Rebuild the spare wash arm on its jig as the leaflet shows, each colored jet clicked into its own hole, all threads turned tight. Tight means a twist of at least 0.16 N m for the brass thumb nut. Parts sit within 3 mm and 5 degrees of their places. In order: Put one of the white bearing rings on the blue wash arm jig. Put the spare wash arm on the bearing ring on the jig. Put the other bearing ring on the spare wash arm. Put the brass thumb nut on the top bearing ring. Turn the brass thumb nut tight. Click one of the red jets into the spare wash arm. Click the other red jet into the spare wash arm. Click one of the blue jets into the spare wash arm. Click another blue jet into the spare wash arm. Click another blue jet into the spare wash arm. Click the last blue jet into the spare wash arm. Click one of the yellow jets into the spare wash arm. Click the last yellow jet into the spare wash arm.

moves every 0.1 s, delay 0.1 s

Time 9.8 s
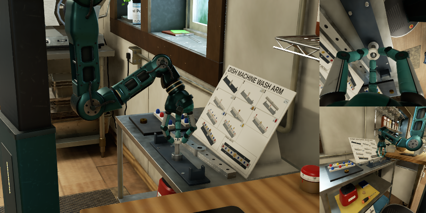C517 R520635601500600499415500553029t500478652i521512652m480512652e449600584

R500521500
R500517500
R500510500
hold
hold
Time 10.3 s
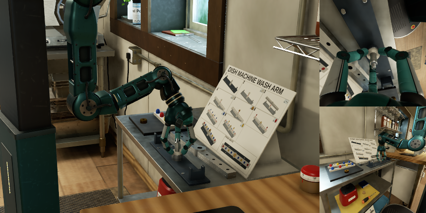C517 R520644601500600499415500553029t500478652i521512652m480512652e447600583

hold
R500500500500501500500t500501500i498499499m502499499
R500498500t500499500i499500500m501500500
R500492501i501501500m499500500
R501483501t500499500i502501500m498501500
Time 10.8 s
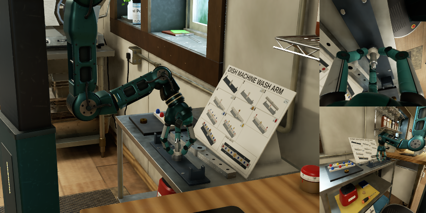C517 R520642602500600500416500554031t500477652i521512652m479512652e447600584

R504470502t500498500i502501500m498501500
R509461506t500493500i505503500m495503500
R524469517500502500500t500488500i509505500m490506500
R538485527500504500500t500486500i511506500m489506500
R542502530500504501500
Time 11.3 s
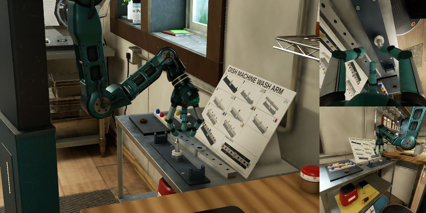C517 R530627608501600500417501556052t500465652i530517652m471517652e462599591

R537513526500503500500
R524517516m498501500
R510515507
R502509502
hold
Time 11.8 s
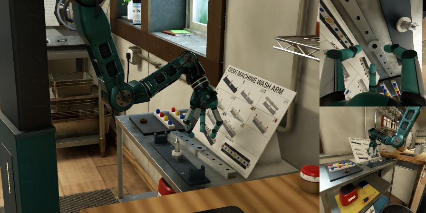C517 R542634616500600500419500558062t500461652i534520652m466519652e472596597

R500501500500501500500
R500501500
hold
hold
R500505500
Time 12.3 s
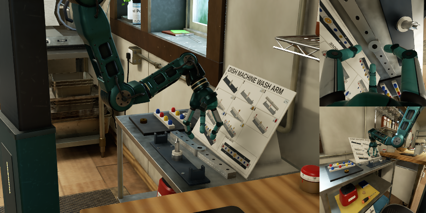C517 R542635616500600500419500559062t500461652i534520652m466519652e472596597

R500511500
R500517501
R500520501
R500521500
R500520500
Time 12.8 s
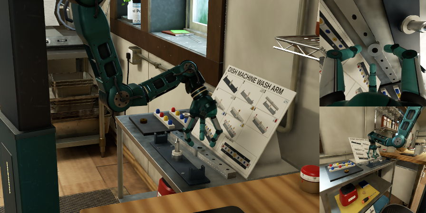C517 R542644616500600499419500559062t500461652i534520652m466519652e470597596

R500517500
R500514500
R500508499
hold
hold
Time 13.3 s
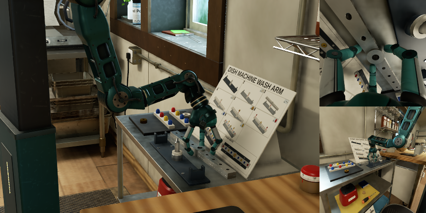C517 R542650616500600500419500559062t500461652i534520652m466519652e469597595

hold
Rt500505500i496498500m504498500
hold
Ri496498500m504498500
Rt500504500i496498500m504498500
Rt500504500i496498500m504498500
Rt500504500i501500500m504498500
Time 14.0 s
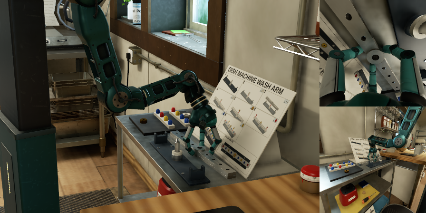C517 R542650616500600500419501559051t500467652i531518653m471517652e469597595

Rt500505500m501500500
Rt500505500m499500500
Rt500505500
R499500500t500506500
Rt500506500
Rt500507499
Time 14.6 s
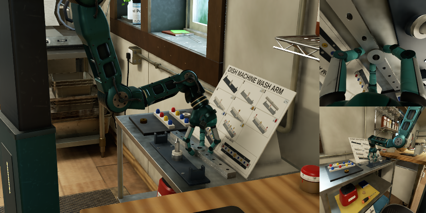C517 R542650616500600500419501559048t500473653i532519653m472516652e469597595

Rt500504498i496498499m503498499
Rt500509496i487493496m511493496
Rt500514493i479488492m519489492
Rt500516493i477487491m518490492
Ri476486490m513492494
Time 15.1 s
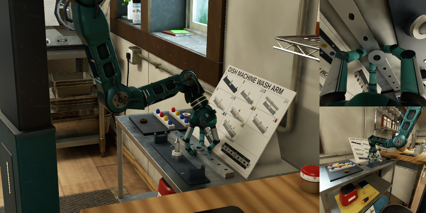C517 R542650616500600500419500559037t500478651i532518652m480511650e469597595

Ri477487491m511494495
Rm511495495
Rt500511495m511495495
Rm511495495
Rm511496495
Rm512496496
Rm512496496
R500499501i477486491m512497496
Rt501506498i483490494m506501498
Rt501506498m506501498
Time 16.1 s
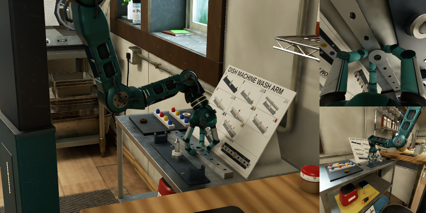C517 R542650616500600500419500559036t500480651i532519652m481511650e469597595

R500499500t501506498i482489494m506501498
R500498500t501506498i479487492m507501498
R500493500t501506498i479487492m507502498
R500485500t501507497i478486491m508501497
R499476499t501508496i476485490m510500496
R497467498t501510496i474484489m513500495
R489457492t501510495i475485489m513499495
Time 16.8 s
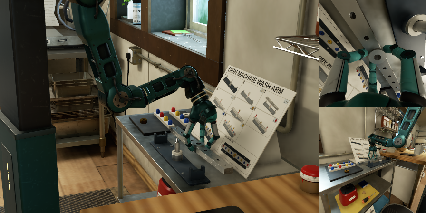C517 R541643616500600500419501559036t500480651i532519652m481511650e470597596

R480452484500501500500t501510496i477485490m513500495
R468465474500503501500t501509496i477485490m513500495
R461482469500503501500t501509496i476485490m513501495
R467493474500503501500t501509496i476485490m513501496
R479497483t501509496i476485490m512501496
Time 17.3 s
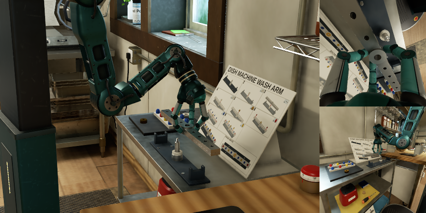C517 R527626605501600500421500562035t500481651i532519652m481511650e459599589

R490500492t501509496i476485490m512502496
Rt501509496i476485490m513502496
Rt501509497i476485490m513502496
Rt501508497i476485490m513503496
Rt501508496i476485490m513503496
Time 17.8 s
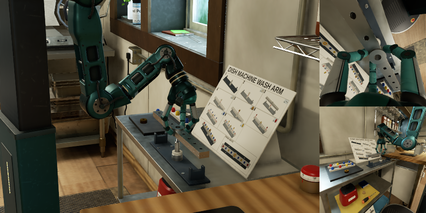C517 R523626602500600500422500563035t500481651i532519652m481511650e456600588

Rt501509496i476485490m513503496
Rt501509496i476485490m513504496
R499499500t501508496i476485489m513504495
Rt501508496i476485489m513504495
Rt501508496i476485489m513504496
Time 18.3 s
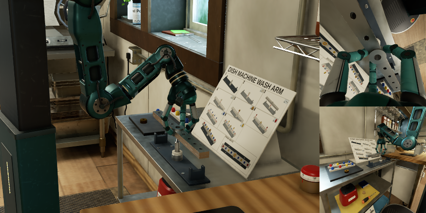C517 R523626602500600500422500563035t500481651i532519652m481511649e456600588

Rt501508496i476485489m513504496
Rt501508496i476485489m513504496
R500501499t501508496i476484489m513504496
R501506499t501508496i476484489m513504496
R501510500t501508496i476484489m513504496
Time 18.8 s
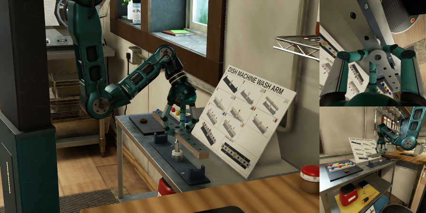C517 R523627602500600500422500563035t500480651i532519652m481511649e455600587

R500512500t501508496i476484489m512504496
R500513500t501508497i476484489m512504497
R500513500t501508497i476484489m512504497
R499513500t501508497i476484489m512504497
R500513500t501509496i476484489m513504496
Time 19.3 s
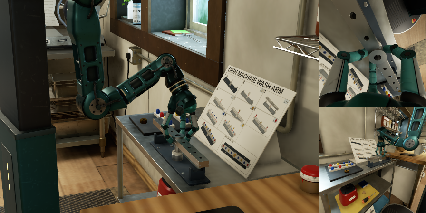C517 R523635602500600500422500563036t500480651i532518652m481511649e453600586

R500512500t501509496i476484489m513504496
R500510500t501508496i476484489m513504496
R500507500t501508496i476484489m513504496
Rt501508497i476484489m512504497
Rt501508497i476484489m512504497
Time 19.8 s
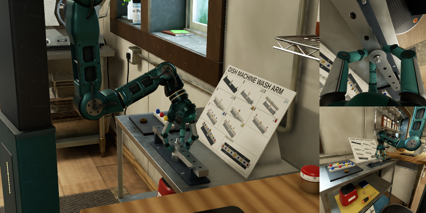C517 R523641602500600500422500563035t500481651i532518652m481511649e451600585

Rt501508497i476484489m512504497
Rt501508496i476484489m513504496
Rt501508496i476484489m513504496
Rt501508496i476484488m513504496
R501499500t501508497i476484489m512504497
Rt501508497i476484489m512504497
Rt501508497i476484489m512504497
Rt501508496i476484489m513504496
Rt501508496i476484489m513504496
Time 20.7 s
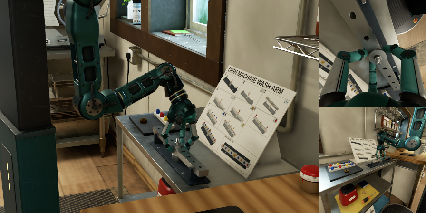C517 R523641602500600500422500563036t500481651i532519652m481511650e451600586

R501500500t501506498i482487493m507499498
Rt500502499i494496498m503501499
Rt500499500i501500500m499500500
Rt500498500m499501500
R500499500t500498500i501500500m498501500
R500495500t500497500i501500500m497501500
R500489500t500492501i504502500m494503501
R500480500t500483501i509505500m488507502
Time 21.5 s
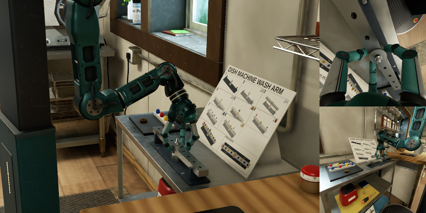C517 R523639602500600500422500563042t500477651i535520653m478512650e452600586

R500475500t500483501i510506500m487508502
R500478500t500488500i506503500
R499486500i501500500m494503501
R499493500t500498500i497498500
Ri496498500
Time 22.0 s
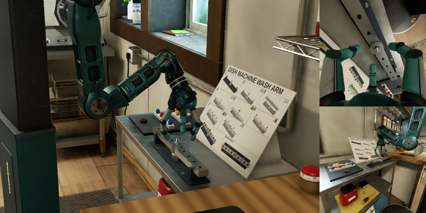C517 R523629602500600500422500563072t500458652i544525653m465520652e455600587

R500500500i496498500
Ri496498500
R500500501t500503500i498499500m503498500
R501499508500498500500t500508500i494497500m508496500
R502498518500495500500t500512500i490494500m510494500
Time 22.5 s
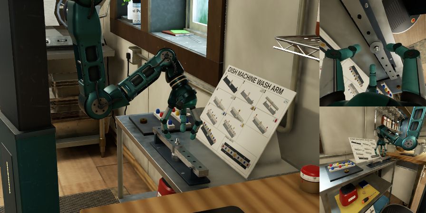C517 R523629602500600500422500562067t500460652i539522653m465520653e456600588

R503495534500491500500t500505500i489494500m505497500
R505493548500488500500t500505500i494497500m504498500
R506493556500487500500t500502500i495497500
R506492559500486500500t500504499i496498498m505497498
R506491560501485500500t500510497i487493495m514492495
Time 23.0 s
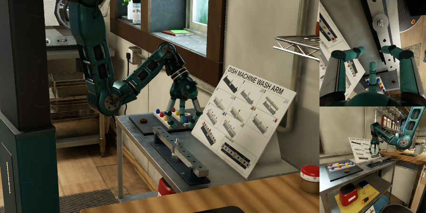C517 R526626625500600499411501546045t500470652i528516653m474515653e465597598

R505491560501485500500t500500501i499499500m499500500
R505492560501485500500t500497501m496502502
R506492560501485500500
R506491560501485500500
R506491560501485500500
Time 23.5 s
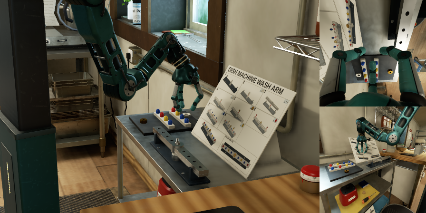C517 R529621659500600499402500519042t500470652i525515652m475514653e475590617

R506492560501485500500
R506492560501485500500
R506491559501485500500
R506491559501485500500
R506492557501486499500
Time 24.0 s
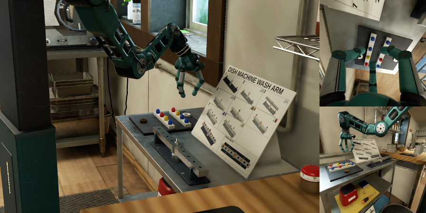C517 R532617692500600499401499490042t500470652i526515652m475515653e482573638

R505493553501487499500
R504494539502490500500
R503496523502494500500
R503498510
hold
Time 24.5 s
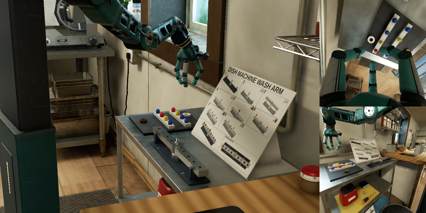C517 R534614713500600499404500472043t500470652i526515652m475515653e486556651

hold
hold
R500501500
R500505500e500505500
R500512500e500513500
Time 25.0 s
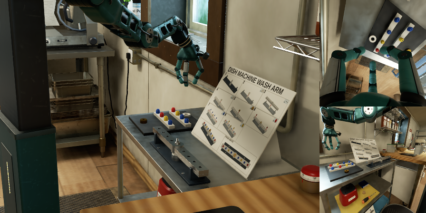C517 R535614713500600500404500472043t500470652i526515652m475515653e486557650

R500519500e500520500
R500524500e500523500
R500528500e500523500
R500525500e500522500
R500522500e500521500
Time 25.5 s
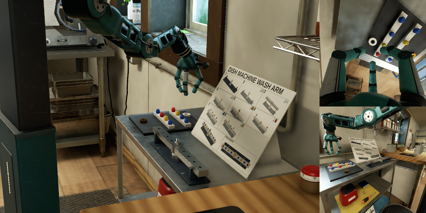C517 R535626713500600500404500472043t500470652i526515652m475515653e486569650

R500520500e500521500
R500520499e500521500
R500516500e500520500
R500509500e500515500
hold
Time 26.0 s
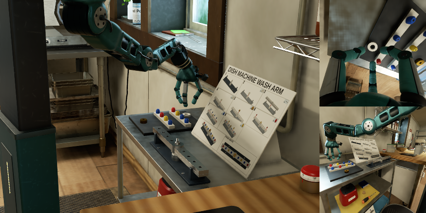C517 R535637713500600500404500472043t500470652i526515652m475515653e486580650

hold
hold
hold
R500502500
R500507501
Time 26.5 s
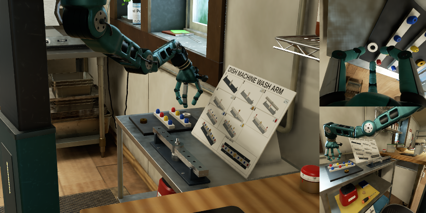C517 R535637713500600500404500472043t500470652i526515652m475515653e486580650

R499513501
R499518501
R500520500
R500518500
R500516500
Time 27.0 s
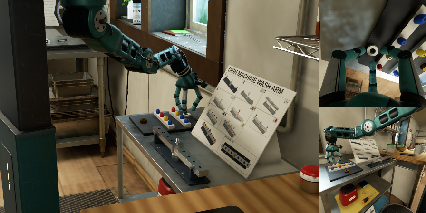C517 R534645714500600500404500472043t500470652i526515652m475515653e486578651

R500509500
R500503500
hold
Rm499501500
Rt500502500i498499500m502499500
Rt500505500i496498500m504498500
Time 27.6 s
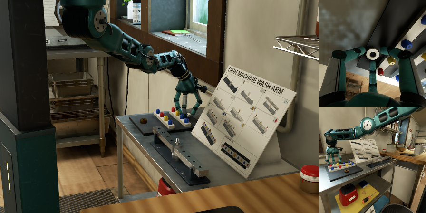C517 R534648714500600500404500472042t500470652i526515652m475514652e487576652

hold
Rt500505500i496498500m504498500
Rt500505500i497498500m504498500
Rt500505500i497498500
Rt500499500i497498500m504498500
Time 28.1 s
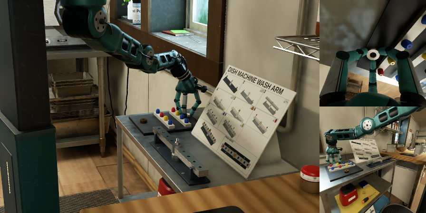C517 R534648714500600501404500472031t500477653i521512652m480512653e487576652

Rt500503499i497499499m503498499
Ri497498498
Rt500504498
Ri497498499
Rt500503499m503498499
hold
R500502499
R500499499e500498499
R500493499e499493499
R500485499e500486499
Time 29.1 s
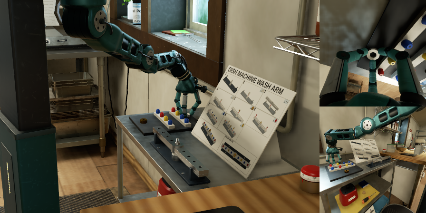C517 R534647714500600500404500472030t500478652i521512652m480511652e487575652

R500478499e499482499
R500473500e499482498
R500476500e499483499
R500480500e499483499
R500483500e500482500
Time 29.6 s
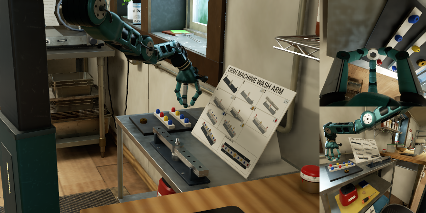C517 R534635714500600500404500472030t500478652i521512652m480511652e486565651

R500483500e500482500
R500483499e500482500
R499481499e500481500
R500480500e500479500
R500481500500499500500e500480500
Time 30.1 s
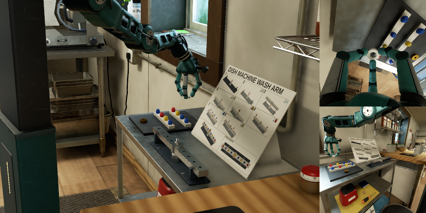C517 R534625714500600500404500472030t500478652i521512652m480511652e486555651

R500481500e500480500
R500480500e500480500
R500480500e500480500
R500481499e500480500
R500485499e501476502
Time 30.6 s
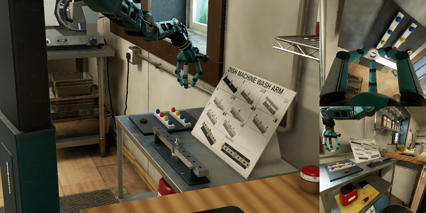C517 R534614714500600500404500471030t500478652i521512652m480511652e486544651

R500491500e501481502
hold
hold
R500501492500501500500
R498502482500502500500
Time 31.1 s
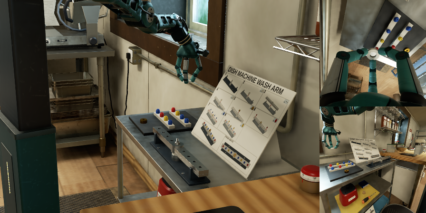C517 R534611714500600500404500471030t500478652i521512652m480512652e486542650

R496504470500503500500
R495505461500503500500
R494507453500503500500
R494508446500504500500
R493509441499505500500
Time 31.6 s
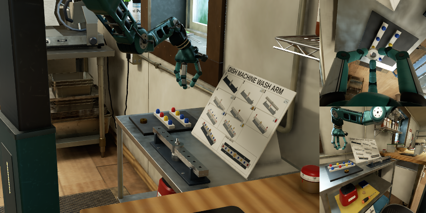C517 R532614694501600501403501477030t500478652i521512652m480511652e479566631

R493509439499505501500
R493509438499505501500
R493509439499505500500
R493510439499505500500
R493510439499505501500
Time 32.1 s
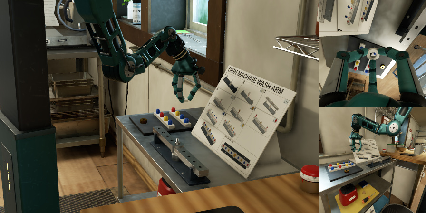C517 R527618660501600501401501486030t500478652i521512652m480511652e468581606

R493509439499505500500
R493509440499505500500
R493509440499505500500
R492509440499505500500
R492509440499505500500
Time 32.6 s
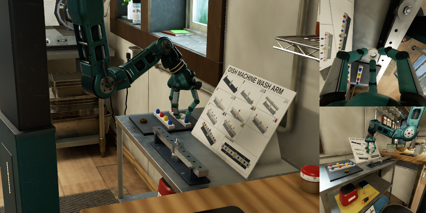C517 R523623627501600500400501496030t500478652i521512652m480511652e453585587

R493508443500505500500
R494507453500504500500
R496505467499503500500
R498503481
hold
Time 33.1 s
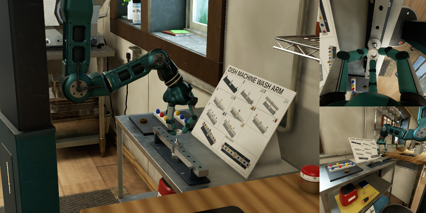C517 R520627602500600501400500503030t500478652i521512652m480511652e441585582

hold
hold
R500500500
R500502500
R501507501
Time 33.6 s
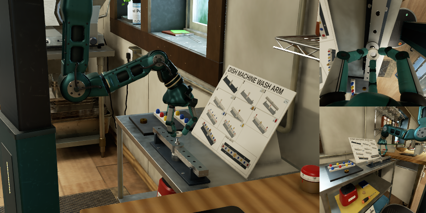C517 R520627601500600500400500503030t500478652i521512652m480511652e441585582

R502511502
R501512501
R500512500
R500511500
R500508500
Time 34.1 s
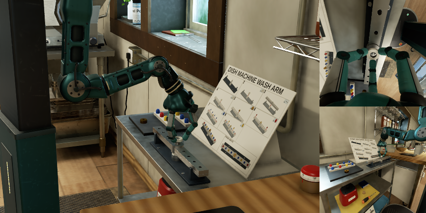C517 R520633602500600500400500503030t500478652i521512652m480511652e440585582

R500504500
R500501500
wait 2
Rt500501499i498499499m502499499
R500498500t500501500i499500500m501500500
R500492501t500499500i501500500m499500500
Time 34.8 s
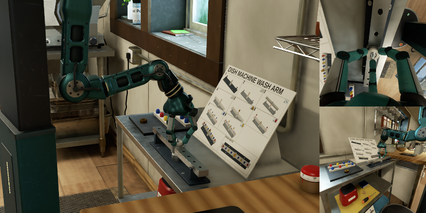C517 R520635602500600500400500503030t500477652i521512652m480512652e440585582

R499485505t500498500i502501500m498501500
R492484523t500497500i502501500m498501500
R485487542t500498500i502501500m498501500
R481492553t500498500i501500500
R480497558
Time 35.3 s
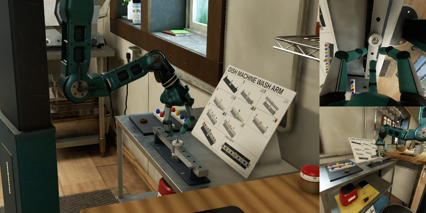C517 R516628614501600500400501503035t500474652i523513652m478513652e444585581

R479500559500499501500
R479500559
R479500558
R479500558
R479500558
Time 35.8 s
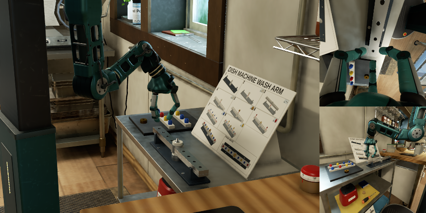C517 R504628646501600499400501502037t500473652i523513652m477513652e455585594

R479500558501499500500
R479501558
R480503558
R481510554
R483517547
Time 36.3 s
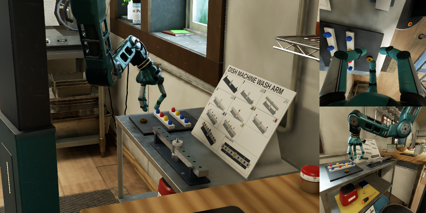C517 R493629679501600500400501501037t500473652i523513652m477513652e458578618

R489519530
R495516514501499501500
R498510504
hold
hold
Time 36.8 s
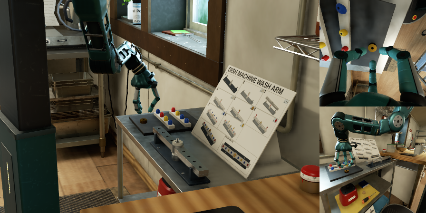C517 R489637690500600500400500501037t500473652i523513652m477513652e458575626

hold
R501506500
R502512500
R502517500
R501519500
